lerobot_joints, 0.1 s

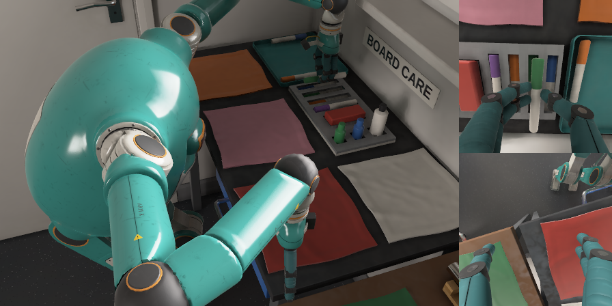R joints 88 102 -49 135 104 -86 -40, 370 -300 870, -1 0 -100, -13 99 0, 126, tips 0 -75 146, 12 74 147, -12 74 147. L joints 97 92 -61 104 -80 91 148, 496 357 872, -1 0 -100, -35 94 0, 13, tips 0 16 145, 12 -14 147, -12 -14 146. Torso joints 353. Base. Camera 306 -811 1622, -6 73 -68, 100 7 -1
{"right_j1.pos": 87.8, "right_j2.pos": 102.5, "right_j3.pos": -49.2, "right_j4.pos": 134.8, "right_j5.pos": 104.3, "right_j6.pos": -86.5, "right_j7.pos": -39.6, "right_grip.pos": 100, "right_thumb_x.pos": 0.0, "right_thumb_y.pos": -74.9, "right_thumb_z.pos": 145.6, "right_index_x.pos": 11.5, "right_index_y.pos": 73.6, "right_index_z.pos": 146.7, "right_middle_x.pos": -11.5, "right_middle_y.pos": 73.6, "right_middle_z.pos": 146.7, "left_j1.pos": 97.4, "left_j2.pos": 91.5, "left_j3.pos": -60.7, "left_j4.pos": 104.3, "left_j5.pos": -80.4, "left_j6.pos": 91.5, "left_j7.pos": 148.0, "left_grip.pos": 10, "left_thumb_x.pos": 0.0, "left_thumb_y.pos": 16.0, "left_thumb_z.pos": 145.3, "left_index_x.pos": 11.5, "left_index_y.pos": -13.6, "left_index_z.pos": 146.7, "left_middle_x.pos": -11.5, "left_middle_y.pos": -13.8, "left_middle_z.pos": 146.3, "t1.pos": 352.7, "forward.pos": 0.0, "left.pos": 0.0, "turn_left.pos": 0.0}

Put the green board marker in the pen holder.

{"right_j1.pos": 87.8, "right_j2.pos": 102.5, "right_j3.pos": -49.2, "right_j4.pos": 134.8, "right_j5.pos": 104.3, "right_j6.pos": -86.5, "right_j7.pos": -39.6, "right_grip.pos": 100, "right_thumb_x.pos": 0.0, "right_thumb_y.pos": -74.9, "right_thumb_z.pos": 145.6, "right_index_x.pos": 11.5, "right_index_y.pos": 73.6, "right_index_z.pos": 146.8, "right_middle_x.pos": -11.5, "right_middle_y.pos": 73.6, "right_middle_z.pos": 146.8, "left_j1.pos": 96.3, "left_j2.pos": 90.4, "left_j3.pos": -61.1, "left_j4.pos": 104.1, "left_j5.pos": -81.5, "left_j6.pos": 90.1, "left_j7.pos": 150.1, "left_grip.pos": 0, "left_thumb_x.pos": 0.0, "left_thumb_y.pos": 2.8, "left_thumb_z.pos": 139.9, "left_index_x.pos": 11.5, "left_index_y.pos": -2.7, "left_index_z.pos": 142.7, "left_middle_x.pos": -11.5, "left_middle_y.pos": -3.9, "left_middle_z.pos": 142.4, "t1.pos": 352.7, "forward.pos": 0.2, "left.pos": 0.1, "turn_left.pos": 0.0}
